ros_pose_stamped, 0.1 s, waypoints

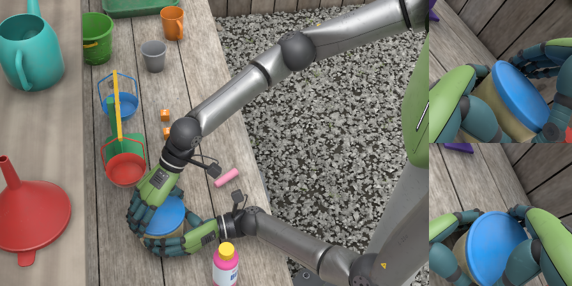R 628 133 86, 4 -2 -100, 54 84 0, 96, tips 15 -22 117, 21 118 116, 4 116 119, -13 114 117, -28 107 100. L 626 136 53, 94 -32 -14, -33 -94 -3, 96, tips 15 14 121, 21 -109 122, 5 -107 124, -12 -106 121, -28 -104 103. Camera 418 798 1129, 8 -66 -75, -99 -14 1
right_pose: {position: {x: 0.6280, y: 0.1330, z: 0.0864}, orientation: {x: 0.281, y: 0.960, z: -0.004, w: 0.020}}
right_gripper: {position: 0.0960}
right_thumb: {thumb_x: 0.0151, thumb_y: -0.0220, thumb_z: 0.1172}
right_index: {index_x: 0.0212, index_y: 0.1184, index_z: 0.1163}
right_middle: {middle_x: 0.0038, middle_y: 0.1162, middle_z: 0.1194}
right_ring: {ring_x: -0.0126, ring_y: 0.1142, ring_z: 0.1170}
right_little: {little_x: -0.0277, little_y: 0.1071, little_z: 0.1004}
left_pose: {position: {x: 0.6257, y: 0.1363, z: 0.0532}, orientation: {x: 0.742, y: -0.137, z: 0.648, w: 0.097}}
left_gripper: {position: 0.0960}
left_thumb: {thumb_x: 0.0154, thumb_y: 0.0141, thumb_z: 0.1212}
left_index: {index_x: 0.0214, index_y: -0.1086, index_z: 0.1220}
left_middle: {middle_x: 0.0048, middle_y: -0.1071, middle_z: 0.1243}
left_ring: {ring_x: -0.0118, ring_y: -0.1055, ring_z: 0.1212}
left_little: {little_x: -0.0281, little_y: -0.1036, little_z: 0.1026}

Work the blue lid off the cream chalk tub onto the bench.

right_pose: {position: {x: 0.6277, y: 0.1320, z: 0.0851}, orientation: {x: 0.280, y: 0.960, z: -0.005, w: 0.020}}
right_thumb: {thumb_x: 0.0151, thumb_y: -0.0150, thumb_z: 0.1202}
right_index: {index_x: 0.0212, index_y: 0.1104, index_z: 0.1213}
right_middle: {middle_x: 0.0038, middle_y: 0.1112, middle_z: 0.1214}
right_ring: {ring_x: -0.0125, ring_y: 0.1141, ring_z: 0.1168}
right_little: {little_x: -0.0284, little_y: 0.1083, little_z: 0.1002}
left_pose: {position: {x: 0.6263, y: 0.1366, z: 0.0529}, orientation: {x: 0.742, y: -0.137, z: 0.649, w: 0.096}}
left_gripper: {position: 0.0929}
left_thumb: {thumb_x: 0.0136, thumb_y: 0.0064, thumb_z: 0.1223}
left_index: {index_x: 0.0210, index_y: -0.0999, index_z: 0.1246}
left_middle: {middle_x: 0.0051, middle_y: -0.1045, middle_z: 0.1248}
left_ring: {ring_x: -0.0115, ring_y: -0.1018, ring_z: 0.1221}
left_little: {little_x: -0.0281, little_y: -0.1035, little_z: 0.1027}
